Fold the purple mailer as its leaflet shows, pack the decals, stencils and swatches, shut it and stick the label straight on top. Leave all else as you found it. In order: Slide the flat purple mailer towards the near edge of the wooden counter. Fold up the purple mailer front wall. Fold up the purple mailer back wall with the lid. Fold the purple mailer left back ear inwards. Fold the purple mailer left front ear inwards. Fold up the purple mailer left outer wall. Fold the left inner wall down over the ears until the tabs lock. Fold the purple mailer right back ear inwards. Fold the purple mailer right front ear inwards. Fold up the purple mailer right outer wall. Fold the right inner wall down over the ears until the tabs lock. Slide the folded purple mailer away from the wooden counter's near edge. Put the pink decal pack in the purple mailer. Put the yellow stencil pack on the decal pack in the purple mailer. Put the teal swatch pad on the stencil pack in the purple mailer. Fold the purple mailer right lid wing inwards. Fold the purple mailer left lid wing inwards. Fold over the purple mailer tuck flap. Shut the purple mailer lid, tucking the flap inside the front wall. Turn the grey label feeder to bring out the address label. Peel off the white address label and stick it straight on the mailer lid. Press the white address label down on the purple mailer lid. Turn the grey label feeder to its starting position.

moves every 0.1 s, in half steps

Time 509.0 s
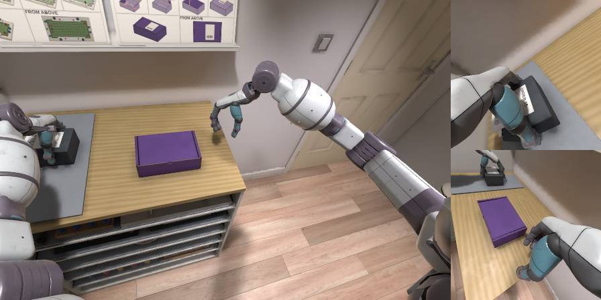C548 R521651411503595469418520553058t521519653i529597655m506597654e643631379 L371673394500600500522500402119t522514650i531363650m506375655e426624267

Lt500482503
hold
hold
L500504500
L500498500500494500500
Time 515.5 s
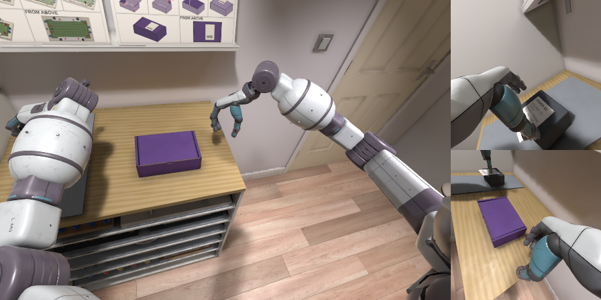C548 R521651411503595469418520553058t521519653i529597655m506597654e644631379 L373654388476596513597523513103t521505653i530382655m506382654e428622272

L512496479508530521500t500497500i500509500m500510500
L509494478509530522500t500494500i500510500m500510500
L511496477509530522500t500491500i500510500m500510500
L511494477508528521500t500490500i500510500m500511500
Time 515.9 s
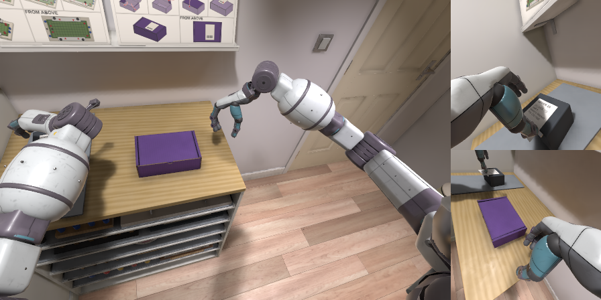C548 R521651411503595469418520553058t521519653i529597655m506597654e644631379 L375652384464590525592539493082t521497653i530395655m506395654e422625254

L512494479508528521500t500490500i500510500m500511500
L509496478509530522500t500489500i500511500m500511500
L509496478509530522500t500489500i500511500m500511500e483490421
L508494476509530522500t500489500i500511500m500510500
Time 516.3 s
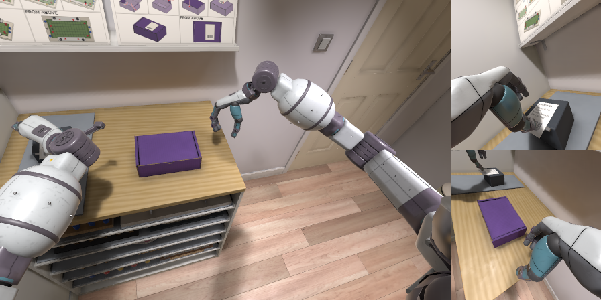C548 R521651411503595469418520553058t521519653i529597655m506597654e644631379 L377650379456581539580555477054t521483653i530409655m506409654e418625237

L508494476508530521500t500490500i500511500m500510500
L509496478508530521500t500490500i500506500m500505500
L507496479509528522500t500489500i500506500m500505500
L507496479511528521500t500489500m500504500
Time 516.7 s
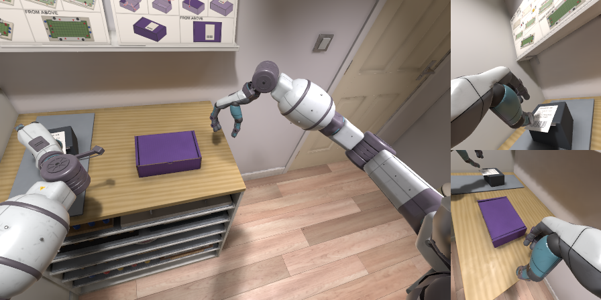C548 R521651411503595469418520553058t521519653i529597655m506597654e644631379 L379649375453570553564569466032t521470653i530418655m506418654e416623222

L506496477511530521500t500497499i500505499
L506496477509530522500t500500499i500501500m500501500
L504496476509530522500t500498500
L504496478509530522500t500495499i500502499m500502499e502486450
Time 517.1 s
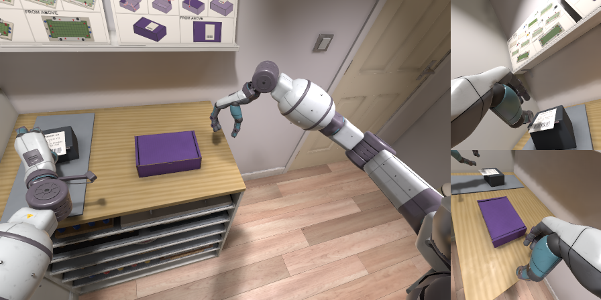C548 R521651411503595469418520553058t521519653i529597655m506597654e644631379 L381647371455558568542581459027t522467653i530420655m506420654e416621209

L505496479508530521500t501487497i500509497m500505498
L503500483507526519500t500500501i500499500m499500500
L499506485506520517500t500501501i500499501m500499501
L498512492504514512500t499505502i500494502m500497502
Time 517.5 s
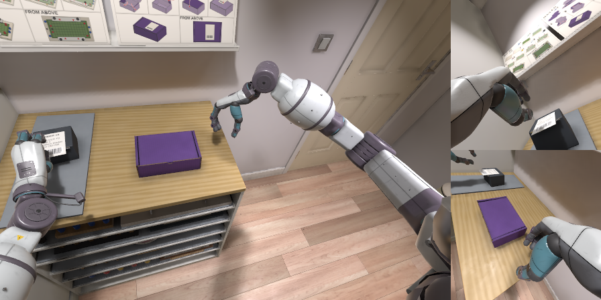C548 R521651411503595469418520553058t521519653i529597655m506597654e644631379 L382647367460549578523587457021t522463653i530422654m506421654e417620202

L497518499503510505500m500499501
L498524505t500501500i500498500m500499500
L498526505
L496524506
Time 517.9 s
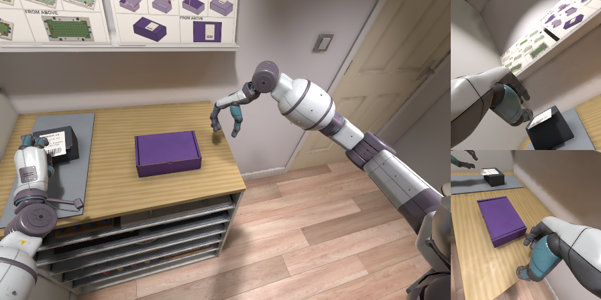C548 R521651411503595469418520553058t521519653i529597655m506597654e644631379 L381652368462547580520588457024t521464653i530420655m506420655e418623202

L496524506
L498528505
L496528504
L496526506e501508511
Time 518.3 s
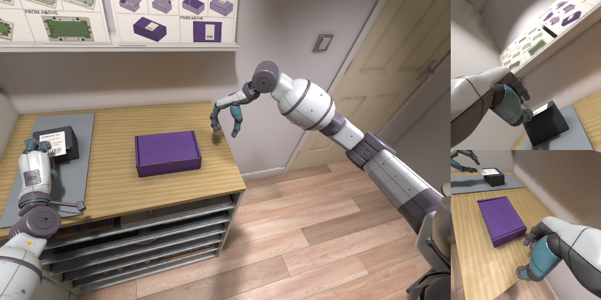C548 R521651411503595469418520553058t521519653i529597655m506597654e644631379 L381657369462547580520588457024t521464653i530420655m506420655e418627204

L498526505
L499518503
L501508502
hold
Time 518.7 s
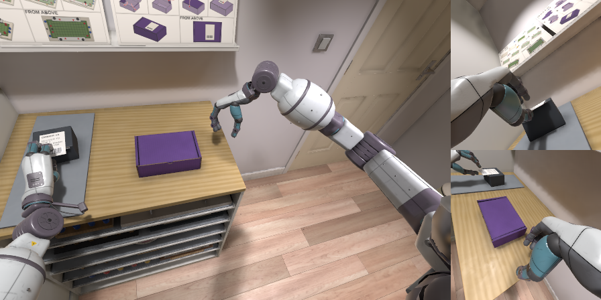C548 R521651411503595469418520553058t521519653i529597655m506597654e644631379 L380660370462547580520588457024t521464653i530420655m506420655e419628206

hold
L499512503
L498522510
L497524513500498500500
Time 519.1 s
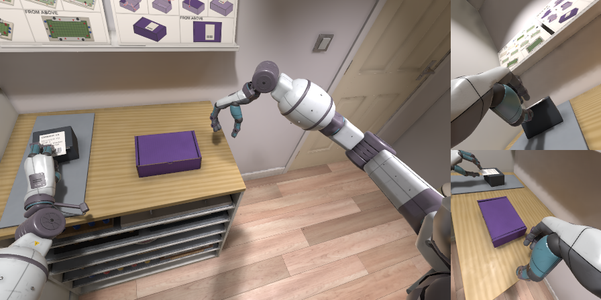C548 R521651411503595469418520553058t521519653i529597655m506597654e644631379 L380663371462547580520588457024t521464653i530420655m506420655e419630207

L494516514
L495510516
L493502517
L495500512
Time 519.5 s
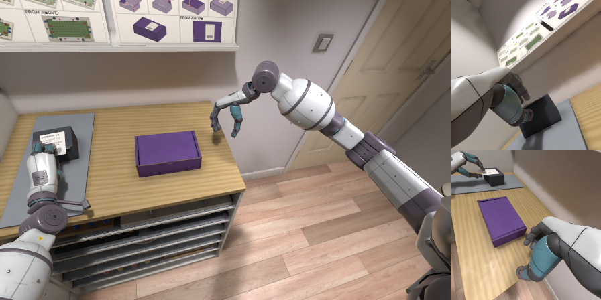C548 R521651411503595469418520553058t521519653i529597655m506597654e644631379 L379665375462547579521588458024t521464653i530420655m506420655e420633211

hold
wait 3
Lt500499500i500502500m500502500
Lt500496500i500505500m500505500
Lm500505500
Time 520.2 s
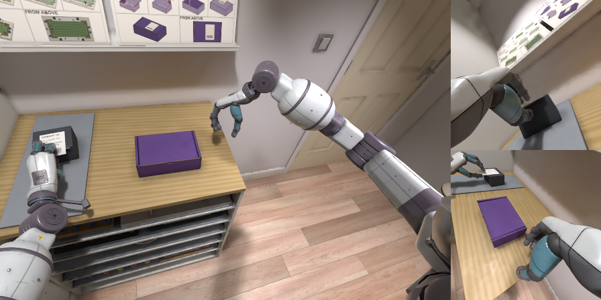C548 R521651411503595469418520553058t521519653i529597655m506597654e644631379 L379665375462547579521588458021t521463653i530422655m506422655e420633211

Lt500496500i500505500m500505500
Lt500496500i500505500m500505500
Li500505500m500505500
Lt500496500i500505500m500505500
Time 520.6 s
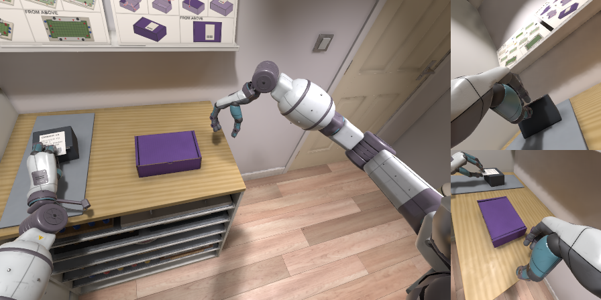C548 R521651411503595469418520553058t521519653i529597655m506597654e644631379 L379665375462547579521588458009t522458653i530428655m506428655e420633211

Lt500496500i500505500m500506500
Lt500496500i500506500m500503500
Lt500496500i500500499m500500499
Lt499500500i500503499m500503499
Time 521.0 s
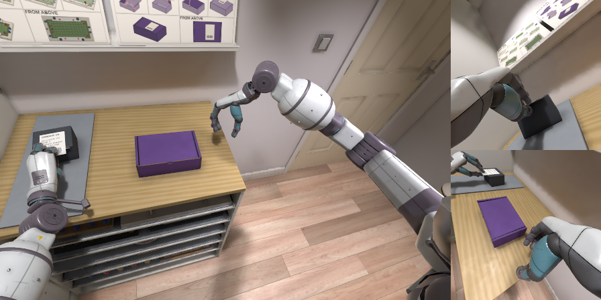C548 R521651411503595469418520553058t521519653i529597655m506597654e644631379 L379665375462547579521588458003t522454653i530432655m506431655e420633211

Lt500497499i500505498m500504499
Lt500494498i500508498m500505498
Lt501492497i499508497m500505497
hold
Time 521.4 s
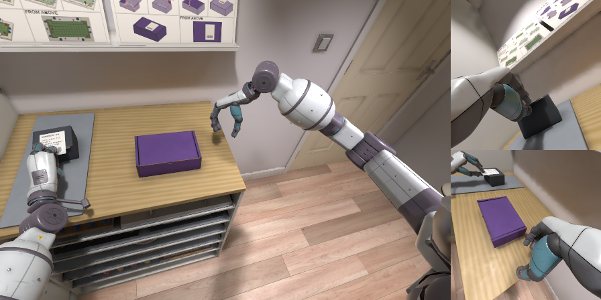C548 R521651411503595469418520553058t521519653i529597655m506597654e644631379 L379665375461547579521588458001t522453653i530433655m505432655e420633211

hold
hold
hold
L499502498
L499500498
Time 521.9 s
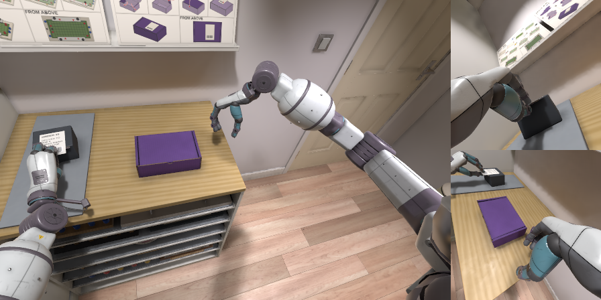C548 R521651411503595469418520553058t521519653i529597655m506597654e644631379 L379665376462547580521588458000t522453652i529433655m505432654e420633212

L499498498
L499496498
L500494500
L498486501
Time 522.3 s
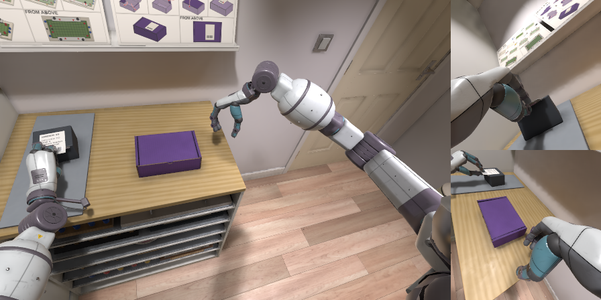C548 R521651411503595469418520553058t521519653i529597655m506597654e644631379 L379664376462547579521588458000t522452652i529434654m505433654e420633211

L499478503
L497466504
L498456505
L498442505e490470498
